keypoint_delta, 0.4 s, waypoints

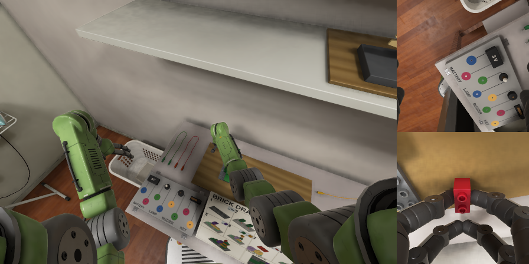R 147 868 515, 17 96 24, -81 0 59, 11, tips 19 -13 147, 18 13 146, -18 5 147, -18 -6 146. L -357 618 285, 0 100 0, 81 0 58, 126, tips 18 74 147, 18 -74 147, -18 -74 147, -18 74 147. Base. Camera 900, 0 81 58, 100 0 0

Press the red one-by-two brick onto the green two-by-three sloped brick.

R500485500491501507508501494t500530481i500458471m500457467r500541468 L500500500 B500500500
